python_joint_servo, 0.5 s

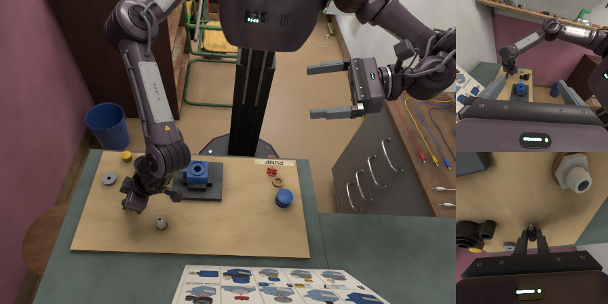R joints 92 18 -133 58 -74 1 -138, 585 -332 41, 0 -49 -87, 100 0 0, 18. L joints 47 60 -25 113 -62 40 -112, 448 97 393, -1 -96 -29, -99 -2 10, 110. Torso joints 804. Base. Camera 910 -61 783, -59 -1 -81, -10 99 6
right.servo_j([1.602, 0.309, -2.316, 1.008, -1.292, 0.020, -2.401])
right.gripper.move(0.018)
left.servo_j([0.816, 1.053, -0.430, 1.979, -1.085, 0.706, -1.946])
left.gripper.move(0.110)
torso.move(0.804)
base.move(0.000, 0.000, 0.000)

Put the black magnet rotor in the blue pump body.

right.servo_j([1.627, 0.564, -2.142, 1.041, -1.170, 0.239, -2.434])
right.gripper.move(0.012)
